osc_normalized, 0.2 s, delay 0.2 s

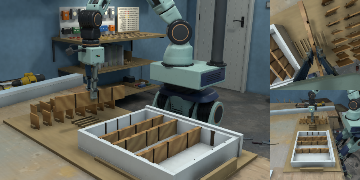R 456 -87 925, 0 -1 -100, -13 -99 1, 12. Base. Camera 1201 867 1268, -69 -67 -26, -70 72 1

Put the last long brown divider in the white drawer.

[0.001, 0.295, 0.002, -0.001, 0.000, -0.492, 1.00, 0.000, 0.000, 0.000]
